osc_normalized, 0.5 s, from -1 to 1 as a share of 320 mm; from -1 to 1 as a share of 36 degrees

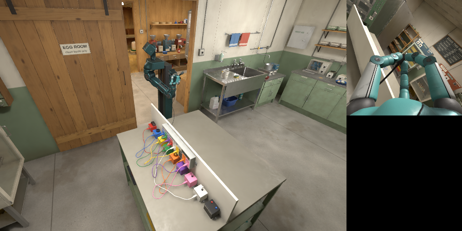R 53 501 1376, 69 73 2, 70 -67 27, 10, tips 0 -14 152, 9 5 151, -13 8 153. Base. Camera 733 1704 1943, -42 -72 -56, -87 48 3

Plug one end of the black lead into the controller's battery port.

[-0.060, 0.041, 0.369, 0.196, -0.254, 0.447, 1.00, 0.000, 0.000, 0.000, 0.000, 0.000, 0.000, 0.000, 0.000, 0.000, 0.000, 0.000, 0.000]
